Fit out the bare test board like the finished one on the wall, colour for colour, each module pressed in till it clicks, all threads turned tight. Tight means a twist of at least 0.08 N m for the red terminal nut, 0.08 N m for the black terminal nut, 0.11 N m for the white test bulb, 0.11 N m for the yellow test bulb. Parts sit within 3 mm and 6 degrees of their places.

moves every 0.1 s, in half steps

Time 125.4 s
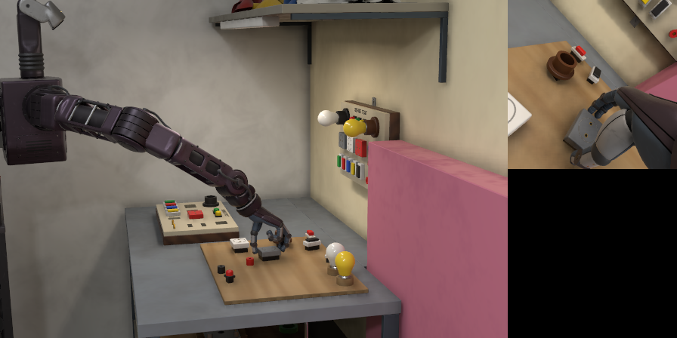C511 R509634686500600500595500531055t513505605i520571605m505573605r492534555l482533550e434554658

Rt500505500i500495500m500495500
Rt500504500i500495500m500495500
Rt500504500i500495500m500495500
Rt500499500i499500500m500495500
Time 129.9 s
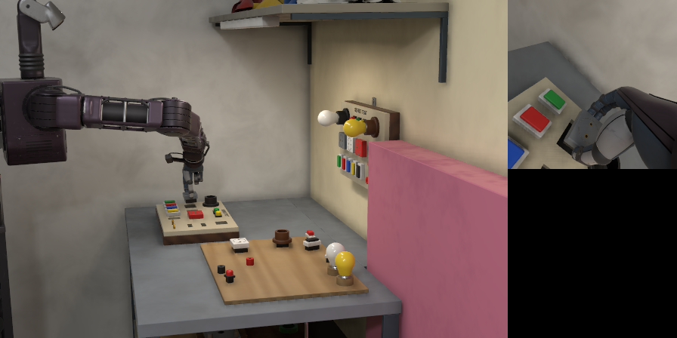C511 R450624801504600501480500598046t513509605i520567606m505568605r491536547l482535543e449555717

R496518501
R496510501499500496500
R498506500
R496502501
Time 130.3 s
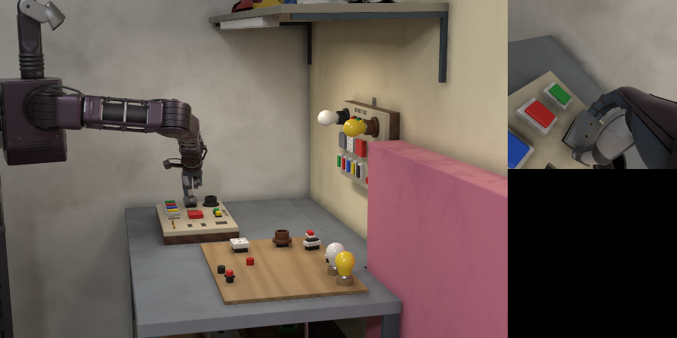C511 R450627801507600502480500598046t513509605i520567606m505568605r491536547l482535543e449555718

R494502501500500502500
R498502500497500508500
R502504502496502513500
R502506502497500510500
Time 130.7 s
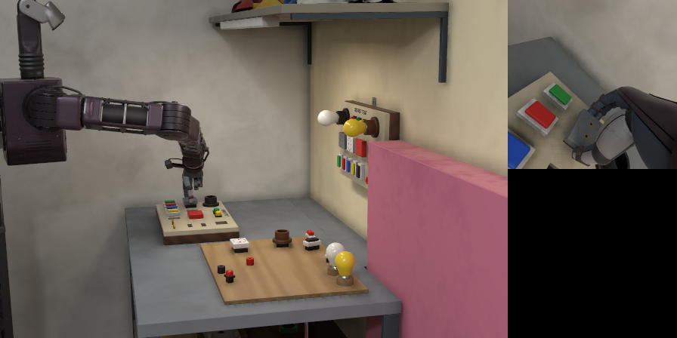C511 R450628801502600500480500598046t513509605i520567606m505568605r491536547l482535543e449558718

R500506500
R498506500
R498504500
hold
